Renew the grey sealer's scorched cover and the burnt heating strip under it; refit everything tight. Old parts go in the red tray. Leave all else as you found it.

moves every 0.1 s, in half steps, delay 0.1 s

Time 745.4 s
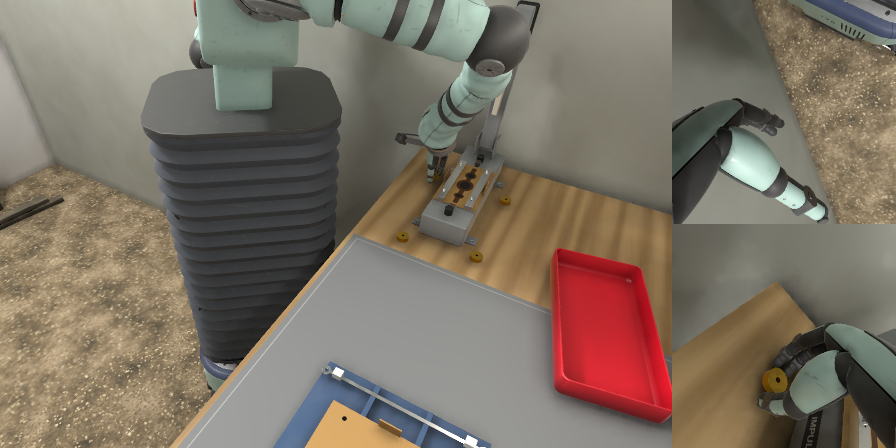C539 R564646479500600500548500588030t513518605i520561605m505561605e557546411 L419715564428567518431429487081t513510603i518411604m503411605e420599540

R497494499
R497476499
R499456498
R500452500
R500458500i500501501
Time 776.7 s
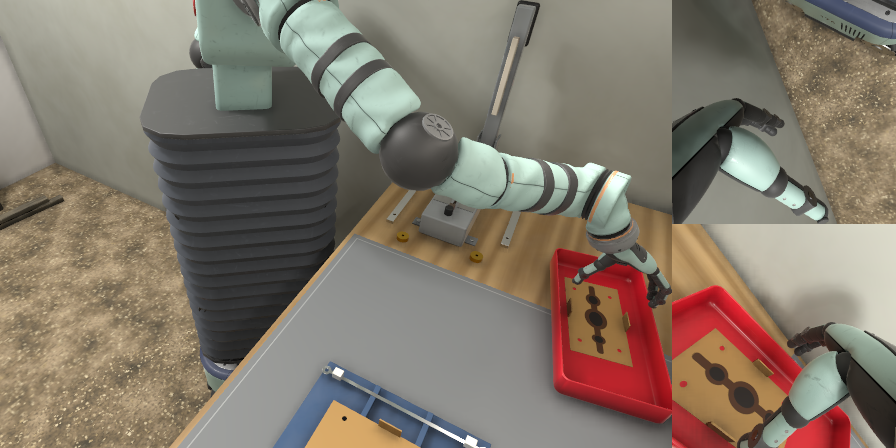C539 R617630373499600502595501468080t513484600i518595601m503595602e526564365 L419715564428567518431429487081t513510603i518411604m503411605e421599540

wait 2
Rt500501501i499499501m500494501
Rt500502502i497498502m500471498
Rt500504503i496496503m501451483
Rt500505502i496495502m502451464
hold
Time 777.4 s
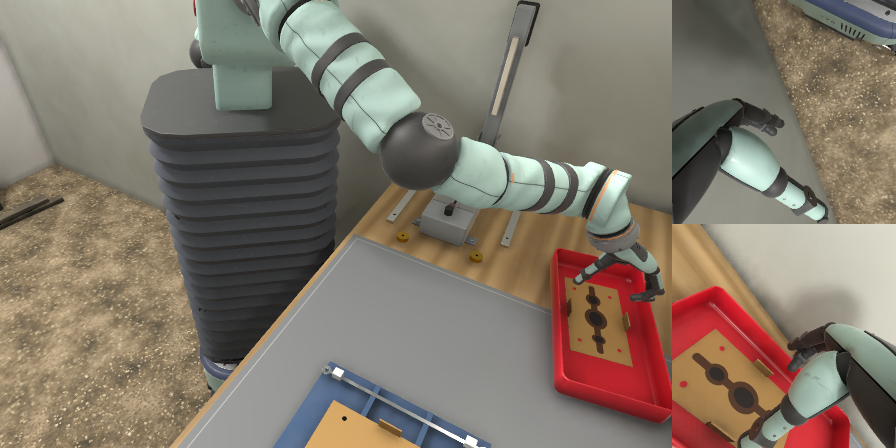C539 R617630373499600502595501468076t512486602i515593603m504556594e526564365 L419715564428567518431429487081t513510603i518411604m503411605e421599540

Rm501489477
Rt500501501
Ri500501500m500499495
hold
R495494504t500509501i500495501
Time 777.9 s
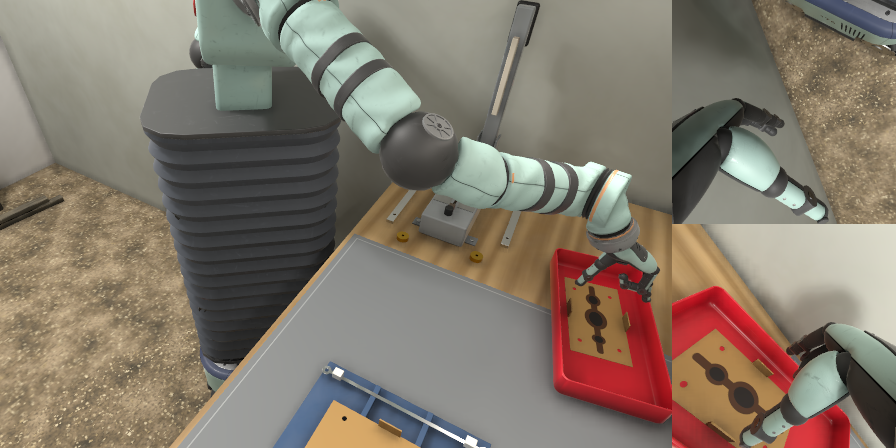C539 R617630373499600502595501468061t512489603i513589604m505537563e526564365 L419715564428567518431429487081t513510603i518411604m503411605e421599540

R487484513t501513497i500490498
R473480526500502500500t500515490i500487493
R453486543500506500500t500513487i500487486e475492477
R441494558500506500500t500510490i500490489
R436496561500506500500t501511495i501490494
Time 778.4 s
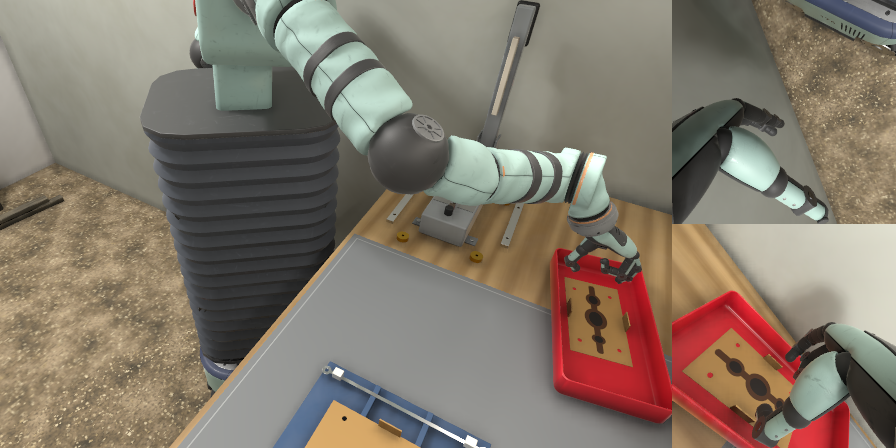C539 R610628380500600502594501466033t513508594i513571595m505537562e522563362 L419715564428567518431429487081t513510603i518411604m503411605e421599540

R435498564501506502500t501510498i501490499
R435498564499506503500t501506499i501495500
R434498562498506501500i500495499
R435498564500506500500
R437498563501506502500
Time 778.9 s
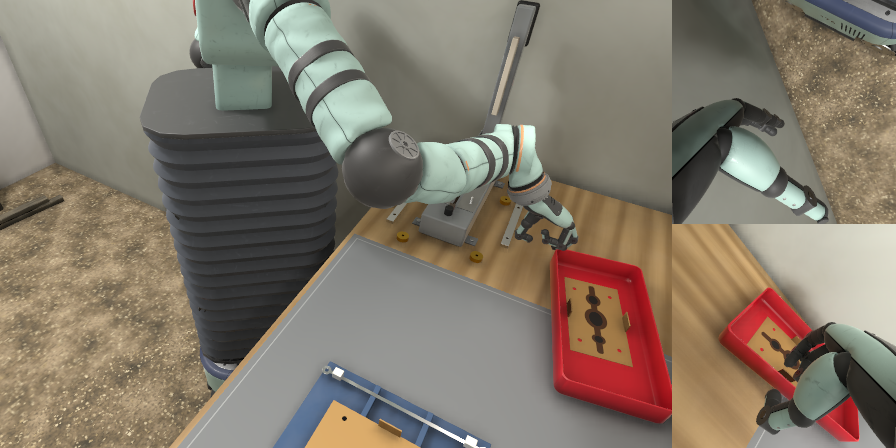C539 R592628397500600501592500460018t514518591i514560591m505537562e515566359 L419715564428567518431429487081t513510603i518411604m503411605e421599540

R437498563501506502500t500501500i500499500
R435498564500506500500
R436498561498506501500t500502499i501496499e491534518
R436498561499506503500t499500500i500500501
R437498563501506502500t500501500
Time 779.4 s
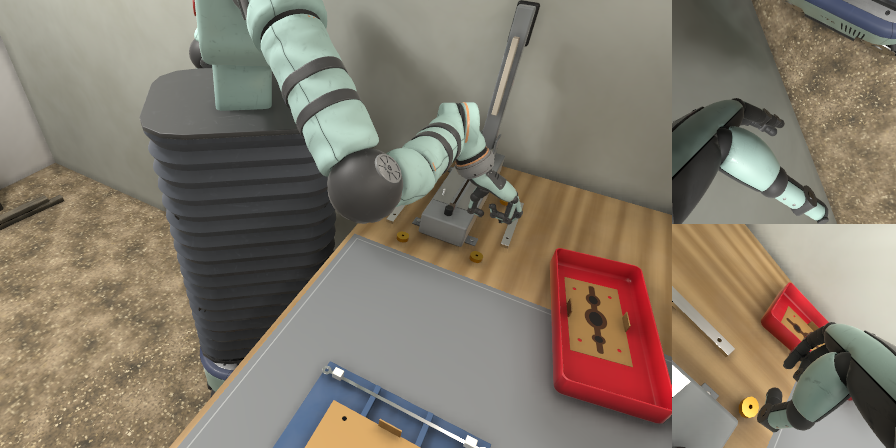C539 R574628414500600500589500455014t514520590i514557591m505537562e511575362 L419715564428567518431429487081t513510603i518411604m503411605e421599540

R440500560500504500500
R447510551498504501500i500501500
R464518537498504501500
R481526519e494514515
R495528504
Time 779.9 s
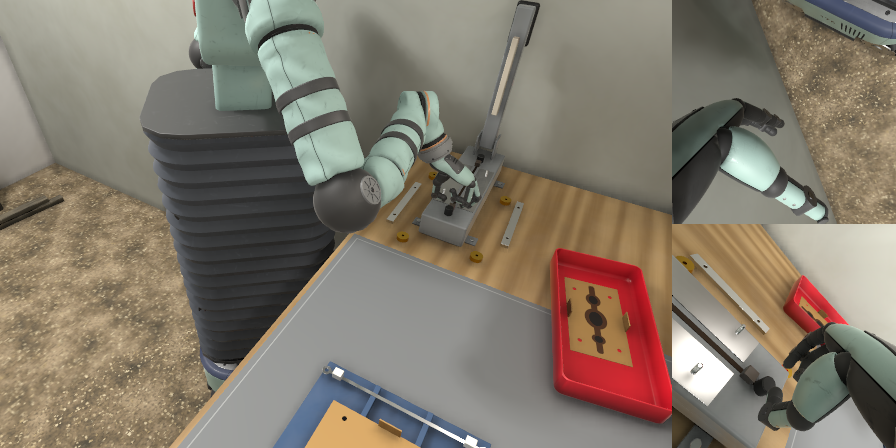C539 R561631427500600500587500451015t514520591i514559592m505537562e506587372 L419715564428567518431429487081t513510603i518411604m503411605e420599540

R499526498
R499520498
R500508500
hold
hold
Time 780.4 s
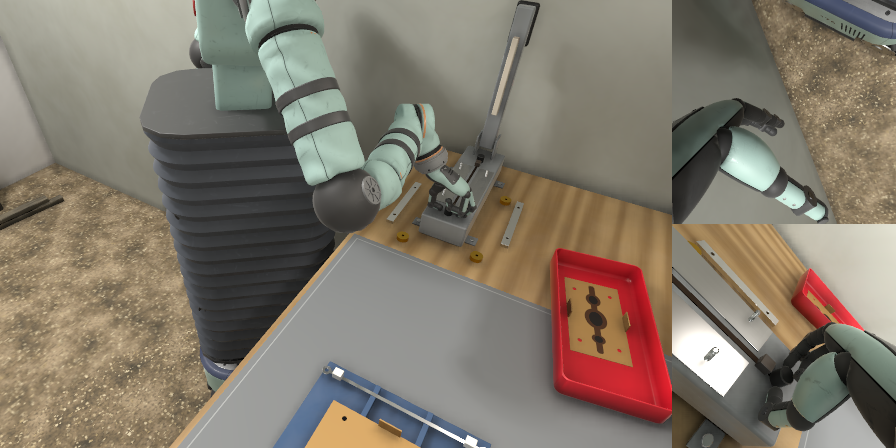C539 R561636427500600500587500452015t514520591i514559592m505537562e506587372 L419715564428567518431429487081t513510603i518411604m503411605e421599540

hold
hold
R502498499
R502500499
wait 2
R499498503t500501500i500498500
Rt500505500i500495500
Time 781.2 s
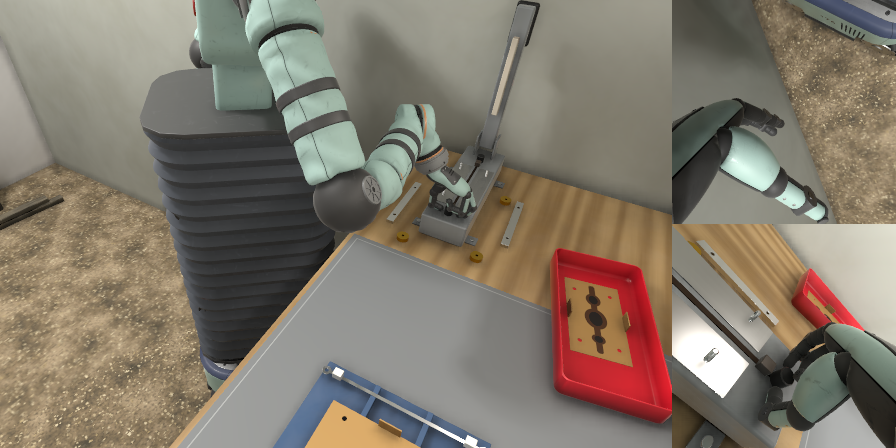C539 R561636427500600500587500452015t514520591i514559592m505537562e506587372 L419715564428567518431429487081t513510603i518411604m503411605e421599540

Ri500495500
Ri501495500
Ri501495500
Ri501495500
Rt500498500i500499500
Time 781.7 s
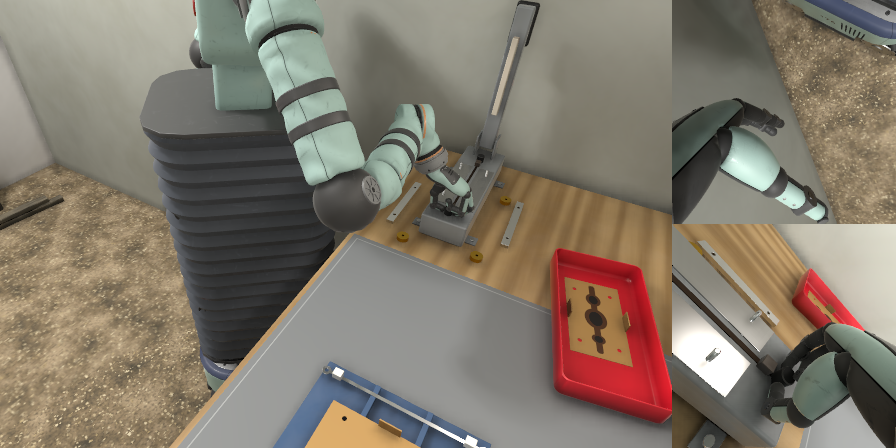C539 R561636427500600500587500452007t514525591i515553592m505537562e506588372 L419715564428567518431429487081t513510603i518411604m503411605e421599540

Rt501509495i502489493m500500499
Rt503520489i504481486m500500497
Rt504526483i506476480
R498498501m500500497
Rt503521487i505479484m500500497
Rt502517490i504481487
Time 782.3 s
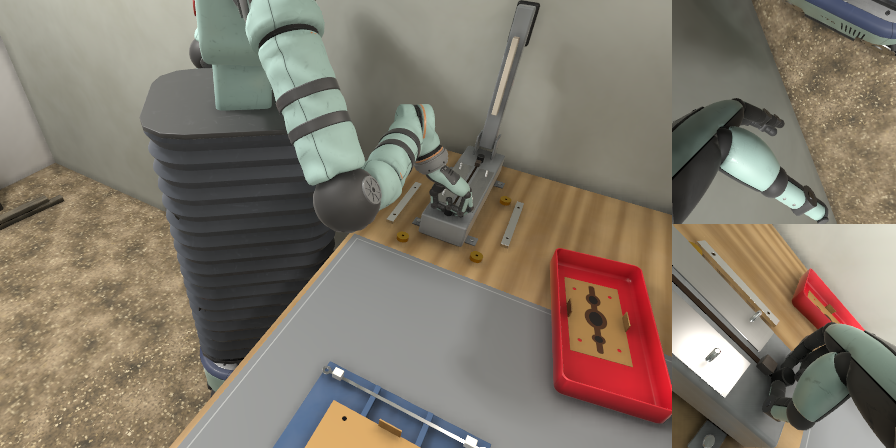C539 R561636427500600500587500452004t514527590i515552592m505537559e506588372 L419715564428567518431429487081t513510603i518411604m503411605e421599540

Rt502514491i504483488m500500497
R500496500t502518489i504480486
R500494500t503521487i505478483m500500498
R500490500m500500498
R500488500m500500498
R498486501t503524483i506476479
R498484501t504526480i507475476m500501499
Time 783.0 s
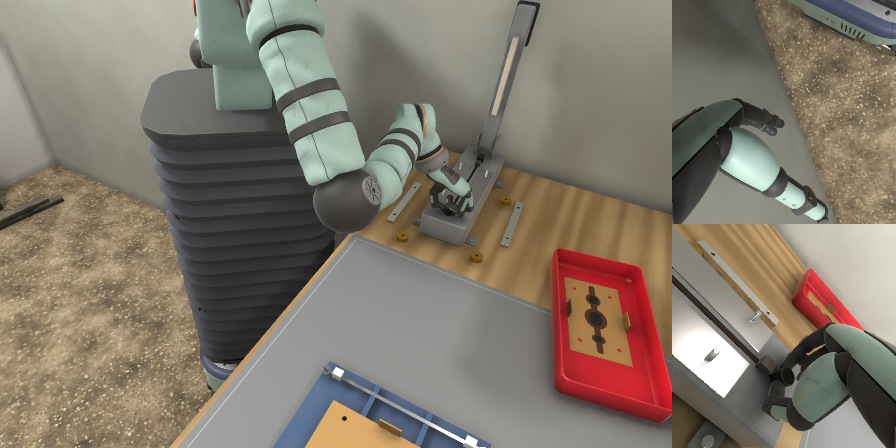C539 R561636427500600500587500452004t515527590i515551592m505537554e506588372 L419715564428567518431429487081t513510603i518411604m503411605e421599540

R498490501m500501499
R501494502t502523484i506477480m500501498
R501494502t500519488i505480484
R500494500t498515492i504483488m500501498
R500494500t497511493i503486490
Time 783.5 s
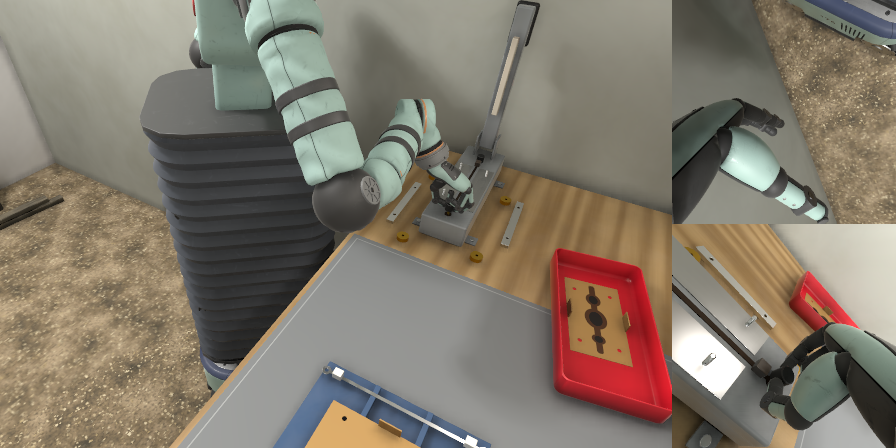C539 R561634428500600500587500452005t517527590i515551592m505538552e506588372 L419715564428567518431429487081t513510603i518411604m503411605e421599540

R500492500t498511494m501500500
R500492500
R500490500
R500486500
R500484500
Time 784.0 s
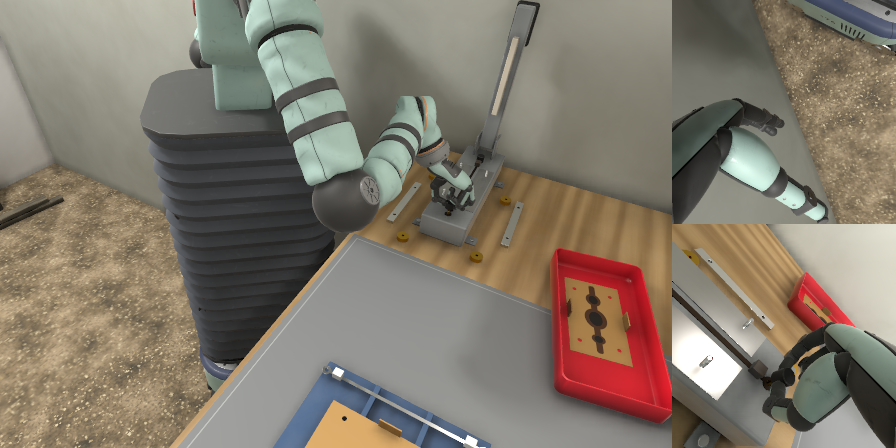C539 R561632427500600500587500451005t514526590i516551592m506538551e506588372 L419715564428567518431429487081t513510603i518411604m503411605e421599540

hold
Ri501487492m499500501
hold
hold
R498482494494500502500t503509496i498492495e506498498
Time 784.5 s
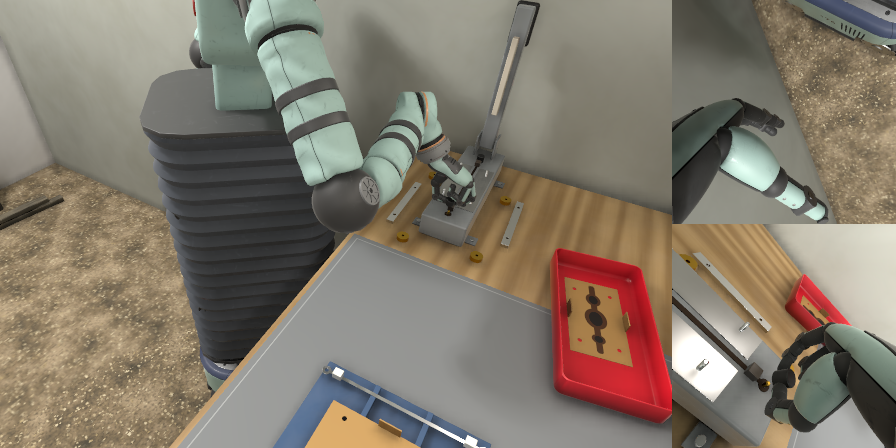C539 R561631427500600500587500452005t512526590i519549591m505538552e506588372 L419715564428567518431429487081t513510603i518411604m503411605e421599540

R492470482489500504500t503506497i497494497
R477480457482500508500t504504498i498496498
R466498435476500510500
R466520435476500510500i501495497
R475540449478500509500t501508497i501492497e485490482
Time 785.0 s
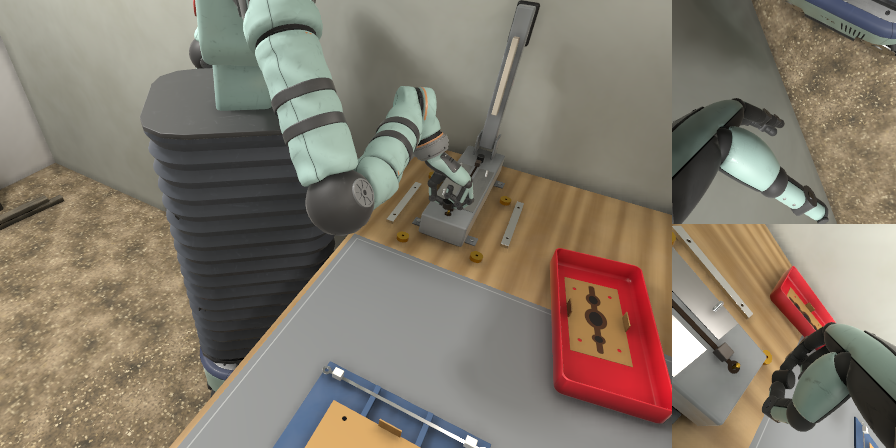C539 R556627418495599487588498452006t515526590i515550591m505538552e503586369 L419715564428567518431429487081t513510603i518411604m503411605e420599540

R487562473484500508500t500506498i501493498e501496497
R495578491489500504500t500504498i501495498e508506510
R500570500494500502500t500505498i501495498e509510514
R501552502496500501500i501494497e506510513
R500534500t500506497e505506509
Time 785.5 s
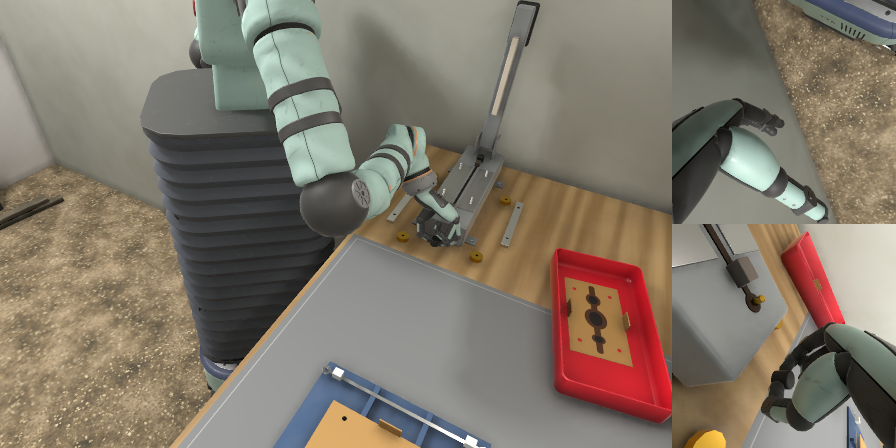C539 R553644411489596474588497452006t515525590i515550592m505538552e502586369 L419715564428567518431429487081t513510603i518411604m503411605e421599540

R500522500t500507497i501493497
R500510500t500505498i501495498
Rt500503499i500497499m500499501
Ri501496498m500499502
Rt501504498
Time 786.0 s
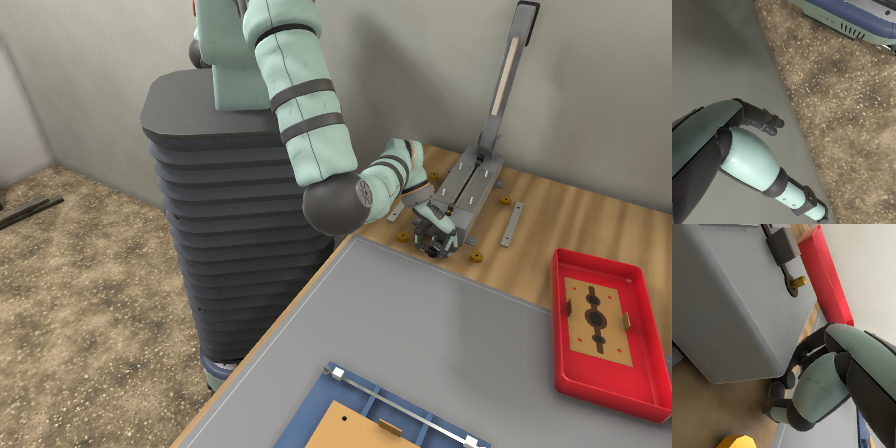C539 R553650411489596473588496452006t514525590i515550592m505538553e503587370 L419715564428567518431429487081t513510603i518411604m503411605e420599540

R500500500t501504499
Rt500501500i500499500m500500499
Rt500499500i500501500
Rt500498500
Rt500497500i500502500
